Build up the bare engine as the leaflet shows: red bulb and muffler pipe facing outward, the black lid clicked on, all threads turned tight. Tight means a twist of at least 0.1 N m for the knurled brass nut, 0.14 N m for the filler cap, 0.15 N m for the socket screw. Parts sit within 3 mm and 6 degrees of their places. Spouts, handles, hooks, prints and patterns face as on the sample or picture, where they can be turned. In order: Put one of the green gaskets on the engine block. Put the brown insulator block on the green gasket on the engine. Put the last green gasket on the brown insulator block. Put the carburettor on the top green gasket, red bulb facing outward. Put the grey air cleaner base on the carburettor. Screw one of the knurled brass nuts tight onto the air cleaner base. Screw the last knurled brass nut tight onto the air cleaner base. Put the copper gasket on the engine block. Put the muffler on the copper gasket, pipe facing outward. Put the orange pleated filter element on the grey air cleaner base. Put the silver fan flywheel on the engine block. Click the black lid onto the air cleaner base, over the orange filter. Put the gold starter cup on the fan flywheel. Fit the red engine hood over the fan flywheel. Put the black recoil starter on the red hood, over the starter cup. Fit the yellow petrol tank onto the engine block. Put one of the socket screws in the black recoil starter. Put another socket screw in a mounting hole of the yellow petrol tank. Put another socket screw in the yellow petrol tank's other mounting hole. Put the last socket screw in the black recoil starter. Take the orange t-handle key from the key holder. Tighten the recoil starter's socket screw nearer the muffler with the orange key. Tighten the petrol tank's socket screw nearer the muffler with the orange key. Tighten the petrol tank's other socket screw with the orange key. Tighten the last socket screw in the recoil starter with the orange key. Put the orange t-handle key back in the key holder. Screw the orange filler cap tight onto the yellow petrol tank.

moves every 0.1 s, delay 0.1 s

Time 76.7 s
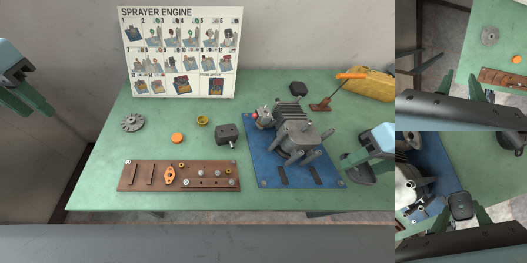C555 R591581281501600500598499483052e645536227 L420553300500600501600500500036e363521252 E500554

hold
hold
R498489501
R495476504500499500500
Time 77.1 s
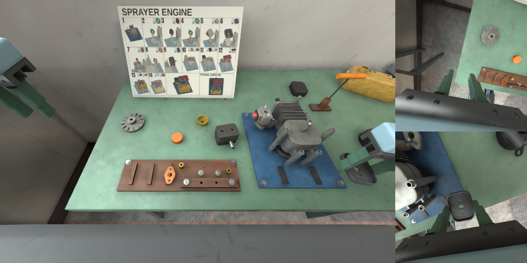C555 R591580281501600500598499483052e645536227 L420553300500600501600500500036e363521252 E500554

R485468514500498500500
R474466524500497500500
R467473532499496500500
R463482536499495500500
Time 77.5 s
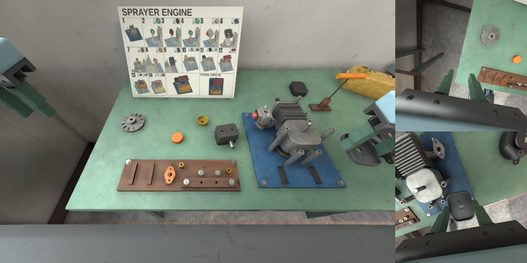C555 R583566288501600500599499486052e643532239 L420553300500600501600500500036e363521253 E500554

R461491537500495500500e474485551
R460496537501495500500e471488547
R460500538501495500500e468493545
R461504538500495500500e467497541
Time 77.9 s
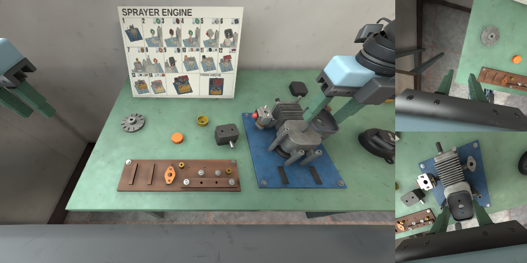C555 R566563304501600499600499494052e631526262 L420553300500600501600500500036e363521253 E500554

R462510537501495500500e467499536
R465517534501495500500
R476518524
R488516513501498501500
